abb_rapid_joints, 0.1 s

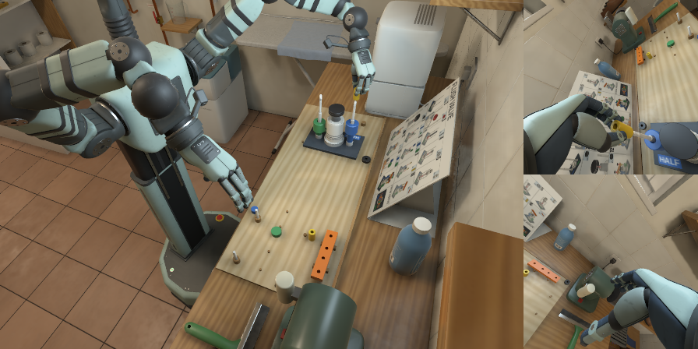R joints 153 28 54 89 67 -23 -31, 538 -188 418, 0 0 -100, 100 0 0, 81, tips 13 -10 103, 18 89 104, 3 90 105, -11 90 102. L joints 141 26 -37 75 -57 -37 -36, 528 418 258, -1 -1 -100, -78 62 0, 11, tips 13 -24 104, 22 -48 106, 5 -47 105, -9 -36 47. Torso joints 827. Base. Camera 852 -433 883, -45 49 -75, 80 59 -9
T_ROB_R: MoveAbsJ [152.6,27.8,54.2,88.9,67.2,-22.8,-31.5], vmax, fine, tool0;
T_ROB_R: g_MoveTo 80.6;
T_ROB_R: Set_thumb [12.5,-10.3,103.3];
T_ROB_R: Set_index [17.8,89.0,104.3];
T_ROB_R: Set_middle [3.3,89.6,105.3];
T_ROB_R: Set_ring [-10.6,89.9,102.2];
T_ROB_L: MoveAbsJ [141.2,26.0,-36.9,74.5,-57.5,-36.9,-36.2], vmax, fine, tool0;
T_ROB_L: g_MoveTo 10.7;
T_ROB_L: Set_thumb [13.4,-24.0,104.5];
T_ROB_L: Set_index [21.6,-47.8,105.9];
T_ROB_L: Set_middle [5.1,-46.9,104.9];
T_ROB_L: Set_ring [-8.8,-36.4,46.8];
Set_torso [827.4];
Set_base [0.0,0.0,0.0];

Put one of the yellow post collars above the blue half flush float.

T_ROB_R: MoveAbsJ [152.5,27.7,54.2,88.8,67.2,-22.8,-31.4], vmax, fine, tool0;
T_ROB_L: MoveAbsJ [140.2,29.3,-34.4,71.3,-58.4,-40.1,-33.8], vmax, fine, tool0;
T_ROB_L: g_MoveTo 0.0;
T_ROB_L: Set_thumb [15.8,-39.8,99.4];
T_ROB_L: Set_index [17.9,-35.4,101.0];
T_ROB_L: Set_middle [4.8,-42.0,102.0];
T_ROB_L: Set_ring [-8.7,-35.6,47.2];
Set_base [-0.1,-0.1,0.0];
